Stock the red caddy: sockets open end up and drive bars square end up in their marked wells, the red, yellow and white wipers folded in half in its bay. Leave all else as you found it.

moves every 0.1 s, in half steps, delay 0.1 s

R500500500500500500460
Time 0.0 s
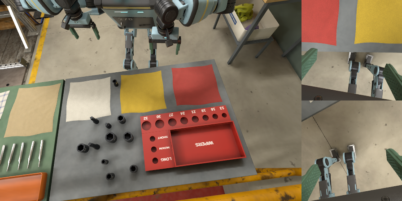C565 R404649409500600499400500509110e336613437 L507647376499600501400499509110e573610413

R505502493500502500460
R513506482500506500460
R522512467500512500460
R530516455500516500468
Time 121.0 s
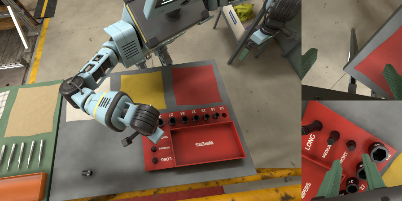C565 R489660278499600499422500563034e423624312 L608648370499600500416499445110e637610439

R479490490495504503500
R476490488495506503500e488488508
R474488485495506503500e488482510
R470486486495506505500e488484510
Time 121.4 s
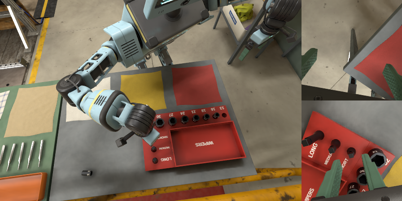C565 R485658275496600495424500565034e421623313 L608647370499600500416499445110e636610439

R466484486493508505500e486484512
R462482483493510505500e485480514
R460482485493510505500e483482515
R456482484493510505500e481486515
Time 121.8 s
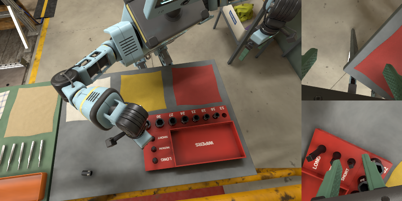C565 R477654272492599491429501570034e417619316 L608647370499600500416499445110e637610439

R450480483493510505500e479486517
R448480485493512505500e478484518
R446480486493512505500e478484520
R441480487493514505500e478486520
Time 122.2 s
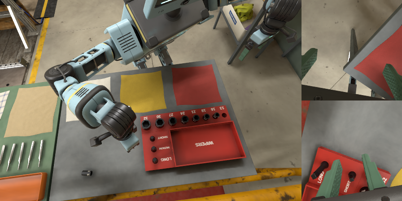C565 R466650268488598487435502576034e413615320 L608647370499600500416499445110e637609439

R437480489495514505500e476490522
R435482490495514505500e474494522
R434486492495514503500e474496522
R434488494495516503500e473494526
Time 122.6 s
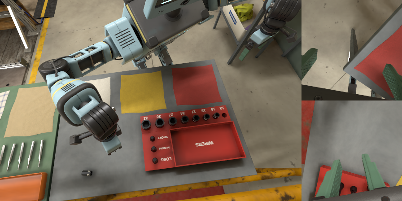C565 R451645266483597484444504582034e407613325 L608647370499600500416499445110e636609439

R432490496495516503500e473498526
R431492498496516501500e471504523
R431496500498516502500e474506522
R431500502500514502500e473506526
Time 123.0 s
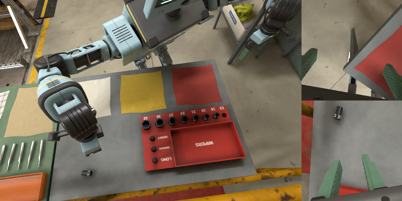C565 R436643265480596483454506589034e401613330 L608647370499600500416499445110e637610439

R434504504500514500500e473512524
R436506505500514498500e473514524
R438512505500514498500e476514522
R442516508502512498500e478518518
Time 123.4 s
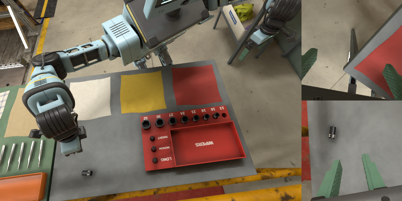C565 R421644266479597485464506593034e395616336 L608647370499600500416499445110e637610439

R448518509502512498500e481522513
R452522508502512498500e481524515
R456526508504510499500e483522515
R460528507505508497500e486524512
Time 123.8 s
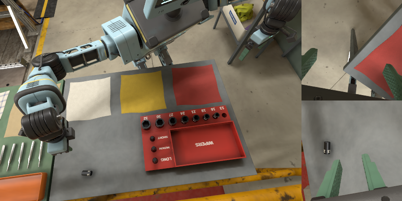C565 R409649268480597489473505596034e390621339 L608647370499600500416499445110e637610439

R466530506505508497500e488526508
R473530505505506497500e491524504
R479532504505504497500e494524501
R483532503505504497500e496524497
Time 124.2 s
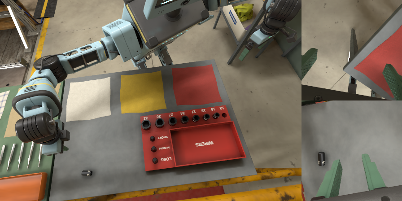C565 R402655269482598493478503598034e387626341 L608647370499600500416499445110e637610439

R487532502504504499500e496526497
R490530498504502499500e499526494
R496528497504500499500e501524492
R501526496506500499500e506522489
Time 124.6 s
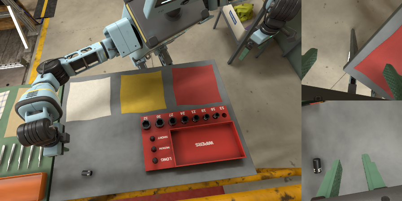C565 R399662269484599497481500598034e386632341 L608647370499600500416499445110e636609439

R503522494504498499500e504518489
R505522495504498499500e504516491
R507518493502498500500e506514489
R510516492502498500500
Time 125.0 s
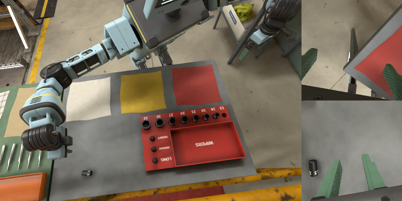C565 R400667268485599501480496598034e388636338 L608647370499600500416499445110e636610439

R510512492504496501500
R510510490504496503500
R510508490502496502500e510506488
R512504490500496502500e508504487
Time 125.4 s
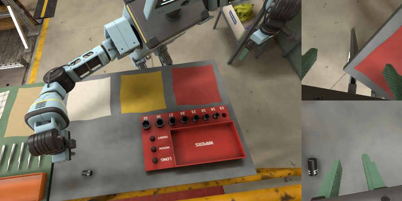C565 R402670266484599502477494597034e390640335 L608647370499600500416499445110e636610439

R510502490499498504500e508506487
R512502490501496504500e510498488 Le498500500
R510498490e508492489 Le498500500
R510494490500496502500e510494488
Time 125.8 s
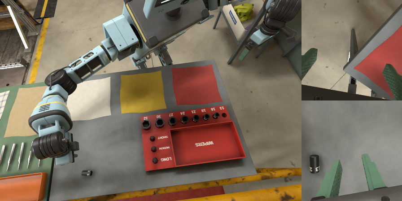C565 R404671264482598502475493597034e392640333 L608648370499600500416499445110e636609439

R510492490499496504500e510496488
R508494491499498504500e508494491 Le498498500
R505496493499498504500e507494493 Le502506500
R505492493499498504500e508496491
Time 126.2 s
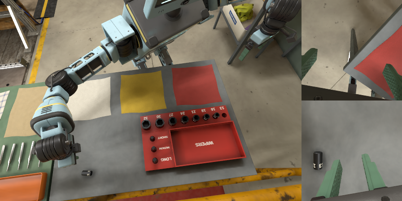C565 R406670262479598502473493596034e394639330 L608647370499600500416499445110e637610439

R505494495e508496491
R505494495500498502500e505496493
R503494494499498504500e505494497 Le500500502
R503496496
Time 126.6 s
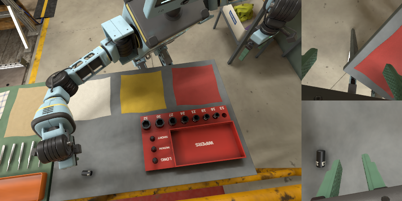C565 R407669261477597501472492596034e395638329 L608647370499600500416499445110e637609439

R503494496500500502500
hold
R500498498
R500498498
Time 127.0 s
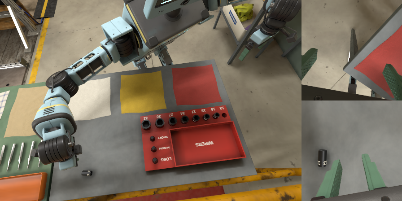C565 R407668260476597501472492596034e396637328 L608647370499600500416499445110e636609439

hold
hold
hold
R505506493497502506500
R509512483496506513500
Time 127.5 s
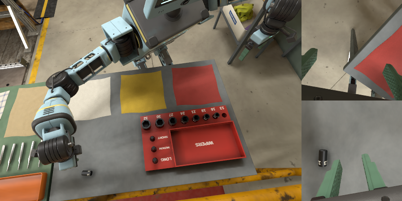C565 R407668260475597501472492596034e397637328 L608647370499600500416499445110e636609439

R515516474495510519500
R518520469494514521500
R520524465491516525500
R521524463491518527500e542498467
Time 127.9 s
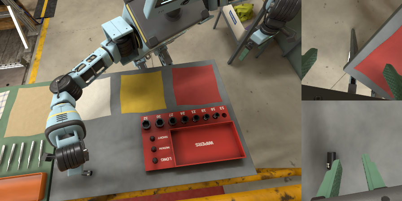C565 R411671254461592500482493598034e402638323 L608647370499600500416499445110e636609439

R521524463491518527500
R520522465491516525500
R520520469492514523500
R517516473492512521500
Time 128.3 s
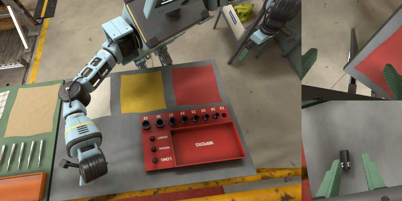C565 R416677246444583500496497600034e413638315 L608647370499600500416499445110e636610439

R512512480495508515500
R506508487496506509500
R503504494
hold
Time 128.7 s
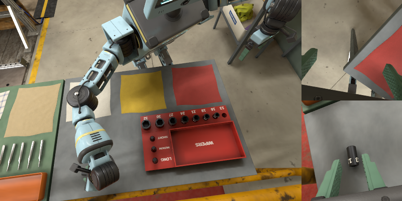C565 R418679242436576501502501600034e422639311 L608647370499600500416499445110e636610439

hold
R496514499
R492526499
R490530498502500500500
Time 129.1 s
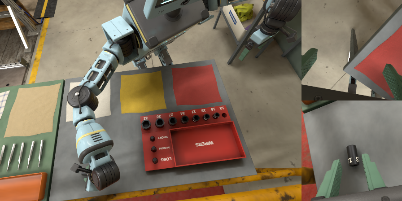C565 R418681242436576501502501600034e421640311 L608647370499600500416499445110e636610439

R490530500
R488530500
R486528500500502498500
R486526500
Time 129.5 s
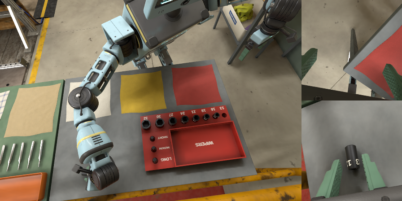C565 R414688242436577502503500600034e421643311 L608647370499600500416499445110e636610439

R488522500
R494514501
hold
R500500500
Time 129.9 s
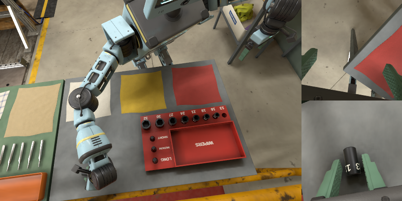C565 R413691241436577502503499600034e420644311 L608647370499600500416499445110e636610439

hold
R500500500500500500497
hold
R500500500500500500497
R500500500500500500497
